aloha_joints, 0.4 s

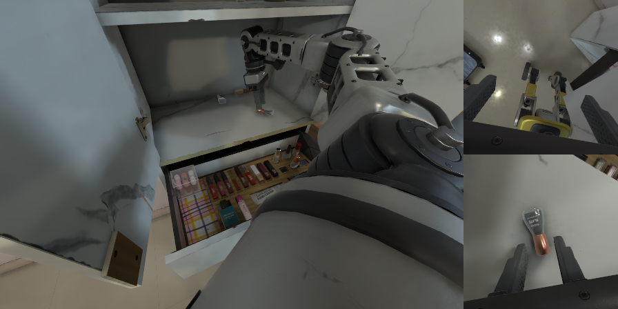R joints 105 74 -107 65 -91 103 -25, 380 -580 1010, -25 -6 -97, -26 97 0, 34. L joints 138 36 -101 89 -50 108 -119, 385 165 1270, 0 -2 -100, 9 -100 2, 110. Torso joints 438. Base. Head -50 45. Camera 92 -62 1313, 45 -54 -71, -77 -64 0
[2.408, 0.635, -1.757, 1.558, -0.881, 1.878, -2.079, 1.00, 1.838, 1.284, -1.873, 1.138, -1.588, 1.799, -0.435, 0.31, 0.438, 0.000, 0.000, 0.000, -0.874, 0.785]

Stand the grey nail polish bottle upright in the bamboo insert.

[2.409, 0.635, -1.757, 1.559, -0.881, 1.878, -2.079, 1.00, 1.792, 1.289, -1.879, 1.145, -1.580, 1.747, -0.431, 0.31, 0.438, 0.000, 0.000, 0.000, -0.872, 0.785]
